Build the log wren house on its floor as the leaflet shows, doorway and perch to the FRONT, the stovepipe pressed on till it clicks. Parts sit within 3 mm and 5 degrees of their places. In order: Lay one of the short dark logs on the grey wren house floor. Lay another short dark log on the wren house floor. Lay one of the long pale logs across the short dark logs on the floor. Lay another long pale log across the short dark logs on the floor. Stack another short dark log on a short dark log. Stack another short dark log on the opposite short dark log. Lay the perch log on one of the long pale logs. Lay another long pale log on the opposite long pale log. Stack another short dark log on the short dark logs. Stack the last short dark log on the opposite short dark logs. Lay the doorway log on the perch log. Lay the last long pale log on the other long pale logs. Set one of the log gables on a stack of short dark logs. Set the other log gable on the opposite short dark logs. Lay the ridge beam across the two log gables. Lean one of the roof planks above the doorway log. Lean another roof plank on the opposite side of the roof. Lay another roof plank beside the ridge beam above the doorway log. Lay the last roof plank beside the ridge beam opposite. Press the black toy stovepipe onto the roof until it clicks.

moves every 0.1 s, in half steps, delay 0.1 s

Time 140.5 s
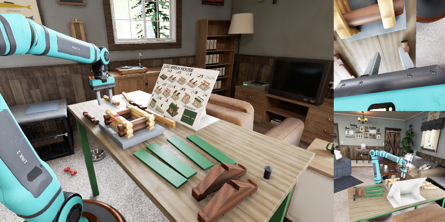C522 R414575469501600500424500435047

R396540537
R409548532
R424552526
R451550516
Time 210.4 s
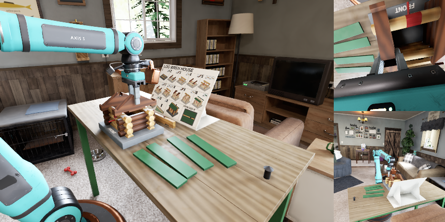C522 R465561427500600500437500578028

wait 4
R500498497
hold
hold
R498498499500498500500
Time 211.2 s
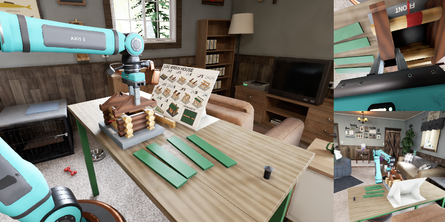C522 R465561427500600500437500578028

hold
hold
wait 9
R500500497
R500504497
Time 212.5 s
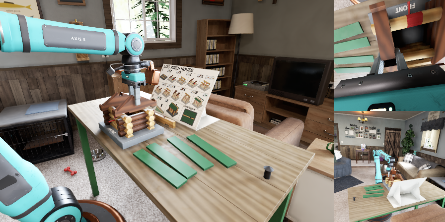C522 R465561427500600500436500577028

R498508499
R498508499
R497508497
R497508497
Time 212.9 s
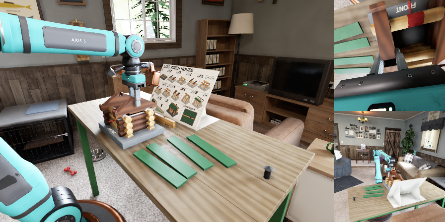C522 R465563427500600500436500577028

R498508499
R498510499
R498510499
R498508499
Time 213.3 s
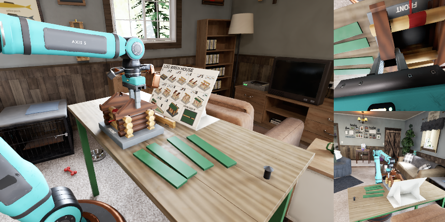C522 R465565427500600500436500577028

R498508499
R498506499
hold
R498498499
hold
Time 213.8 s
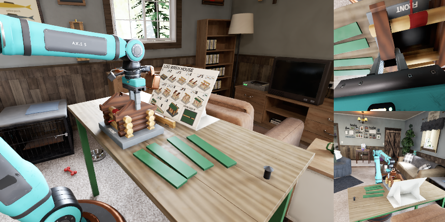C522 R465566427500600500436500577028

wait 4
R498498499500500500515
R498498499500500500514
hold
hold
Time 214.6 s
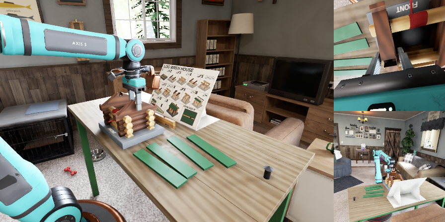C522 R465566427500600500436500577042

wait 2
R498480499
R498458499500502500500
R502434504500506500500
R505426512500514500500
R511440524500526500500
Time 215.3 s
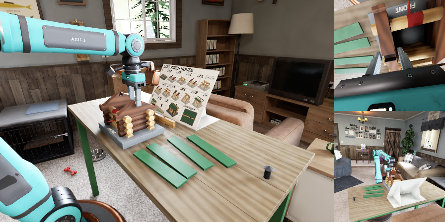C522 R465558427500600500438500578042

R516460535500538500492
R518480540500544500500
R521488543500546500500
R521494542500544500500
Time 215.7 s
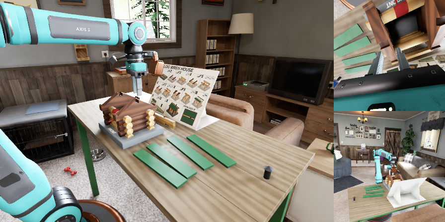C522 R468552433500600500455500589034

R521496542500544500500
R522502541500546500500
R522504541501546498500
R520508543500546500500
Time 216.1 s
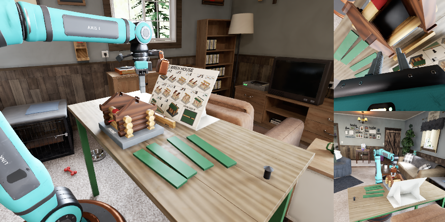C522 R473552442500600499485500599034

R519508542502544500500
R520512543502544500500
R521514541500546498500
R522520542500546500500
